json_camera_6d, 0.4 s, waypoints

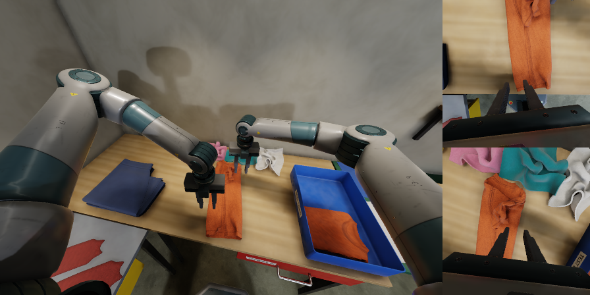R 98 114 737, 0 76 65, 100 2 -2, 39. L -53 224 579, 0 76 65, 100 3 -4, 38. Base. Camera 676, 0 -76 -65
{"right": {"position": [0.098, 0.114, 0.737], "rotation": [0.027, -0.647, 0.762, 1.000, 0.020, -0.018], "gripper": 0.039}, "left": {"position": [-0.053, 0.224, 0.579], "rotation": [0.049, -0.652, 0.756, 0.999, 0.032, -0.037], "gripper": 0.038}, "base": [0.000, 0.000, 0.000]}

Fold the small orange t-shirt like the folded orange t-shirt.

{"right": {"position": [0.068, 0.141, 0.774], "rotation": [0.061, -0.654, 0.754, 0.998, 0.043, -0.043], "gripper": 0.039}, "left": {"position": [-0.065, 0.234, 0.588], "rotation": [0.108, -0.646, 0.756, 0.994, 0.070, -0.083], "gripper": 0.038}, "base": [0.000, 0.000, 0.000]}
